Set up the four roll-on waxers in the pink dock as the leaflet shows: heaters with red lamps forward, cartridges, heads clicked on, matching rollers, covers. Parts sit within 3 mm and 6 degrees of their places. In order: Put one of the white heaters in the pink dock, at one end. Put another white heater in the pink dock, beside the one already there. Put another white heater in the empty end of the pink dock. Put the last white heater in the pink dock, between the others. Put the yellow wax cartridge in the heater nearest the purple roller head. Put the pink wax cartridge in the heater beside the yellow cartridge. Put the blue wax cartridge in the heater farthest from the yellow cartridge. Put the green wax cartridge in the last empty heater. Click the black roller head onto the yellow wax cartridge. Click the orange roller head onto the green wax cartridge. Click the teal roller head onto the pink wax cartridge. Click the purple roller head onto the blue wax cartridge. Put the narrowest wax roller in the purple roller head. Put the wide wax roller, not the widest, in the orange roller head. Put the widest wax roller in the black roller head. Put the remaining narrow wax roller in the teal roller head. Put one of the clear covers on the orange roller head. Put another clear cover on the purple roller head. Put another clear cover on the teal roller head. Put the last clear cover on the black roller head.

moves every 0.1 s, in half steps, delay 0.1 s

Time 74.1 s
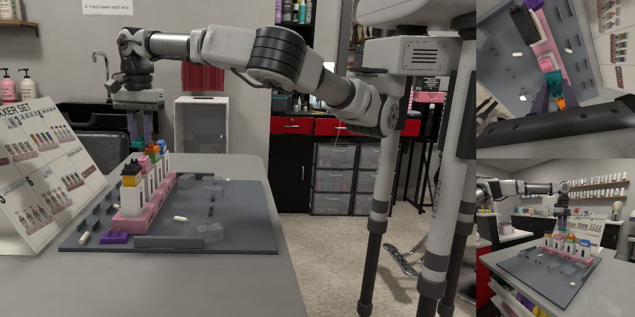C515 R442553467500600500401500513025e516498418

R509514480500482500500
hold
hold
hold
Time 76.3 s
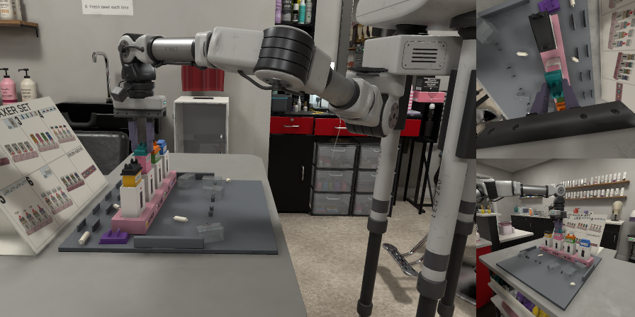C515 R443555463500600500400500501025e519498414

R500526500
R501528498
R501518498500500500514
R500506500500500500511
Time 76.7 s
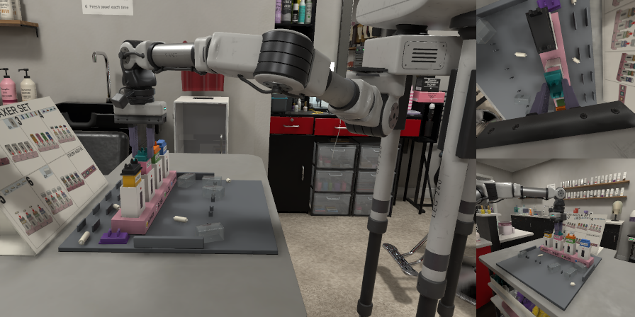C515 R443559463500600500400500501025e519500413

hold
hold
hold
hold
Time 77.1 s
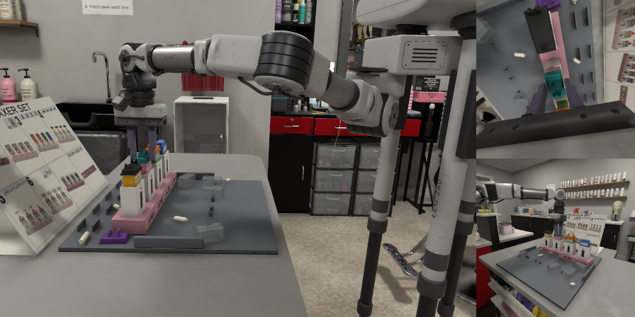C515 R443560463500600500400500501036e519500413

R500496500
R500478496
R498458490
R496448471504498500500
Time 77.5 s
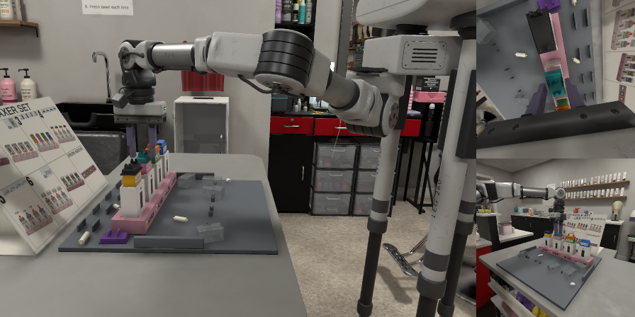C515 R443557463500600500400500501036e519500413

R493452448509496500532
R488468422511494501500
R485486409513494500500
R484500402513494500500
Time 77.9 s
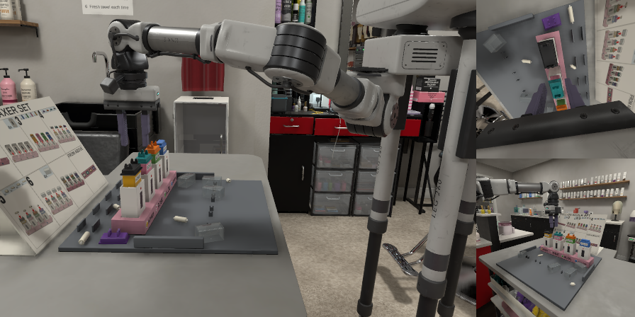C515 R442549451500600506400500498039e523498410

R482504401513494500500
R483516404513494501500
R485536414513494501500
R489572433509494500500
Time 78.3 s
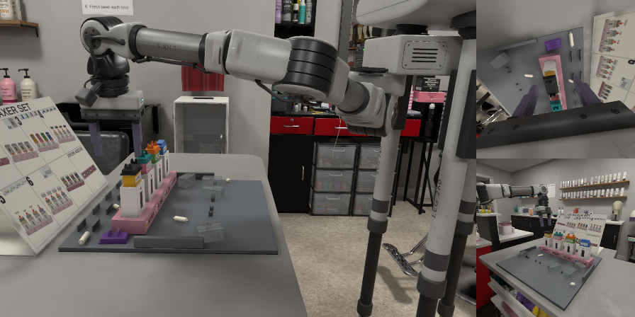C515 R439551431499599516400500494068e527503405

R493602459504496500500
R496620480
R499616493
R501588498
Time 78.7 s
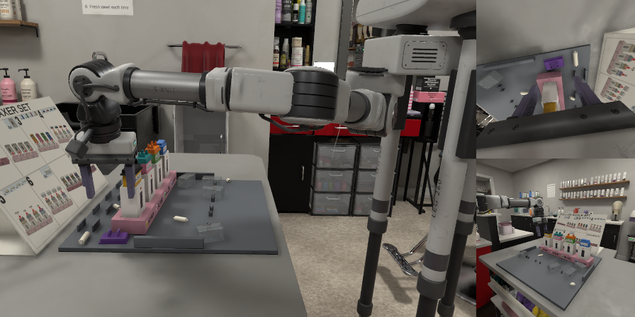C515 R438572423499598519400501492068e528513401

R502556501
R500526500
hold
hold
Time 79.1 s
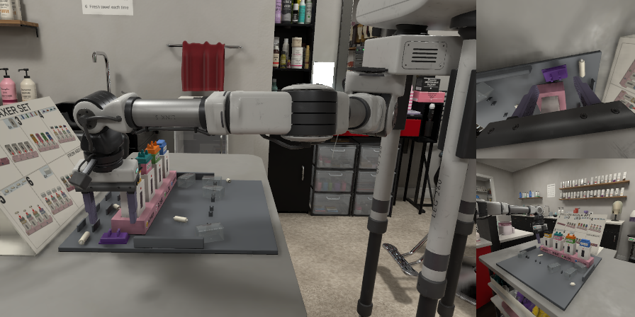C515 R438582423499598519400501492068e528520399

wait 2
R499522502
R499544502e501528498
R499548502e501532498
R500534500502500501470
